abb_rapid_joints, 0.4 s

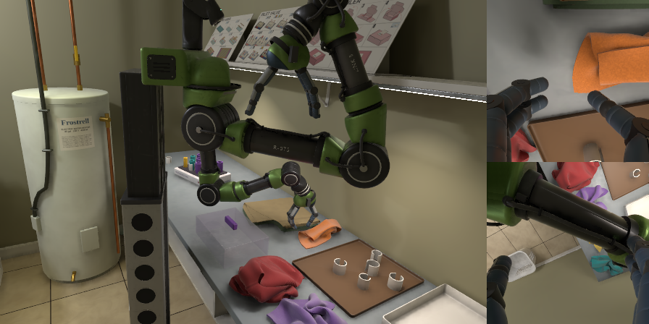R joints 29 79 128 20 115 -14, 233 -344 1480, 0 0 -100, 100 0 0, 126, tips 0 -75 146, 12 74 147, -12 74 147. L joints -24 0 119 -18 -83 -156, 475 80 945, -1 1 -100, 100 6 -1, 44, tips 0 31 145, 12 -30 146, -12 -30 147. Torso joints 674. Base. Camera 37 -1031 1590, 15 94 -32, 99 -15 5
T_ROB_R: MoveAbsJ [28.9,79.0,128.3,20.1,114.9,-14.1], vmax, fine, tool0;
T_ROB_R: g_MoveTo 126.1;
T_ROB_R: Set_thumb [0.0,-74.8,145.6];
T_ROB_R: Set_index [11.5,73.6,146.7];
T_ROB_R: Set_middle [-11.5,73.6,146.7];
T_ROB_L: MoveAbsJ [-24.5,-0.3,118.6,-18.2,-82.6,-155.6], vmax, fine, tool0;
T_ROB_L: g_MoveTo 44.3;
T_ROB_L: Set_thumb [0.0,31.3,145.3];
T_ROB_L: Set_index [11.5,-29.9,146.2];
T_ROB_L: Set_middle [-11.5,-30.2,146.7];
Set_torso [673.9];
Set_base [0.0,0.0,0.0];

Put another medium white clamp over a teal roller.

T_ROB_R: MoveAbsJ [28.9,79.1,128.3,20.1,114.9,-14.2], vmax, fine, tool0;
T_ROB_L: MoveAbsJ [-31.6,11.8,102.7,-13.0,-76.6,-161.7], vmax, fine, tool0;
T_ROB_L: g_MoveTo 44.4;
T_ROB_L: Set_index [11.5,-30.1,146.2];
T_ROB_L: Set_middle [-11.5,-30.4,146.8];
Set_base [0.0,-0.1,0.0];
